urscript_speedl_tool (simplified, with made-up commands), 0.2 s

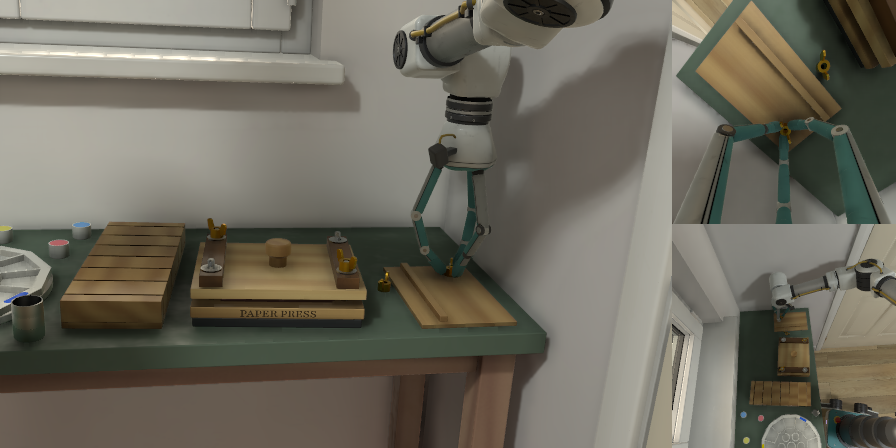R 179 360 971, 0 100 0, -46 0 89, 11, tips 0 -9 199, 11 7 199, -12 7 200. Base. Camera 380, 2 30 95, 100 -5 0

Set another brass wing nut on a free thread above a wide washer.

speedl(in_tool([-0.001, 0.000, -0.031, 0.00, 0.00, 0.00]), a=5)
rq_move(255)
set_thumb([0.000, 0.000, 0.000])
set_index([0.000, 0.000, 0.000])
set_middle([0.000, 0.000, 0.000])
set_base([0.000, 0.000, 0.00])
